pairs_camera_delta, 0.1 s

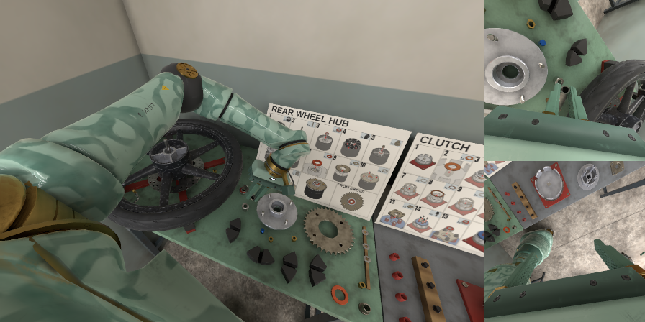R 531 242 25, 0 70 71, 82 41 -40, 110. L 35 111 574, -45 72 53, -89 -34 -30, 16. Base. Head 35 45. Camera 570, 0 -71 -71

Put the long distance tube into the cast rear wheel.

R: position x=+0 y=+0 z=+0 | L: position x=+3 y=-13 z=-20 rotation rx=-0.5 ry=-0.4 rz=-1.0 grip=-8 | base forward=+0 left=+0 turn_left=+0.0 | head pan=-0.2 tilt=+0.1
